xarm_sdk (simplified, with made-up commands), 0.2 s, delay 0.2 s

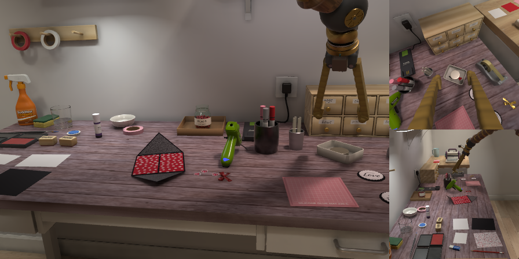R 1195 -90 152, 46 24 -85, 47 -88 0, 90. Camera 347 -629 422, 53 79 -31, 82 -57 -5
arm.set_servo_cartesian([1194.9, -90.1, 151.5, -180.0, -31.4, 27.8])
arm.set_gripper_position(548)

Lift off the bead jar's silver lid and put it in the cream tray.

arm.set_servo_cartesian([1193.2, -91.2, 154.9, -179.9, -31.0, 27.9])
